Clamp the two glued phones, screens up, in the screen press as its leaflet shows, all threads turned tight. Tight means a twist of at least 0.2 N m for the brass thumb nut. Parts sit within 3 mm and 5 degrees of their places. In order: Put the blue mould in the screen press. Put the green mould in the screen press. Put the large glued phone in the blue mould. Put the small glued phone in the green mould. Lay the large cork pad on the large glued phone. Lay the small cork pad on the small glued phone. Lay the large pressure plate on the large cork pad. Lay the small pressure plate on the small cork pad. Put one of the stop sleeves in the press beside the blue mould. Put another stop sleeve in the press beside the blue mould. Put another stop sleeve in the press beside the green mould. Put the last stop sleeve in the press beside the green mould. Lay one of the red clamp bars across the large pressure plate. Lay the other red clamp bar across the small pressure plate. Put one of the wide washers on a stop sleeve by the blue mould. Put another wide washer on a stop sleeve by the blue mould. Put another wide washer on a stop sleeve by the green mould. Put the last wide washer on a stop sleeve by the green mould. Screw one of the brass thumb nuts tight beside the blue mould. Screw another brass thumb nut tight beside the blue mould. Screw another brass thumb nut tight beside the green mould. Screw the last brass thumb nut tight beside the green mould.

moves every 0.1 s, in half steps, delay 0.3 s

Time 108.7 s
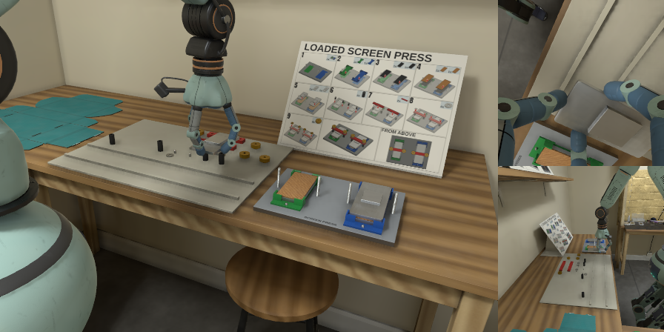C525 R483581443497600496543504590047t500476645i532516647m468515647e450447409

R598500471i474492491m526492491
R598500471
R589504474
R575512476
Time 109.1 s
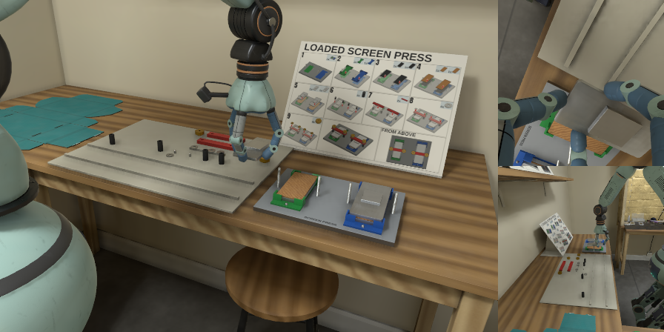C525 R505581437498600496544504590047t500476645i532516647m468515647e460451406

R549534485
R525554493
R508558498
R502546501
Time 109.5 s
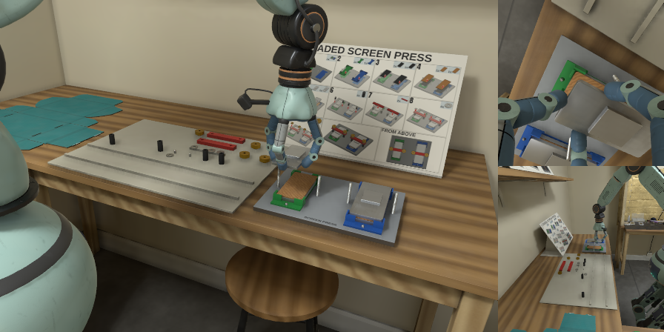C525 R522583431498600496544504590047t500476645i532516647m468515647e470457404

R500528500501500498500
Rt500508497m527492490
hold
hold
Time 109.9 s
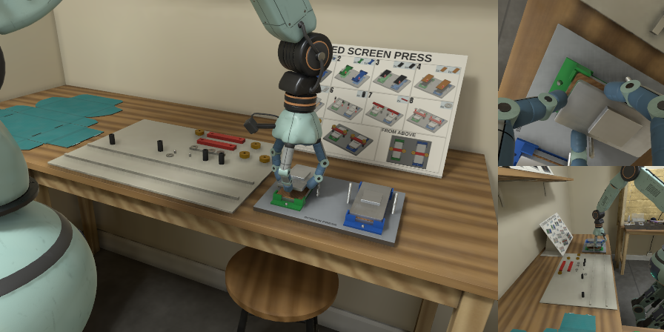C525 R524594431498600496544504590047t500476645i532516647m468515647e476465407

R498502499504498498500
R498506496508494496500
R498512496
R501516498
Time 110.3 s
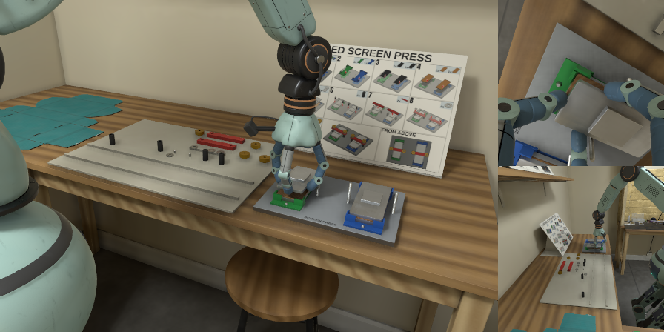C525 R524595431499600497544503590048t500476645i532516647m468515647e477465407

R500512500
R500504500
hold
hold
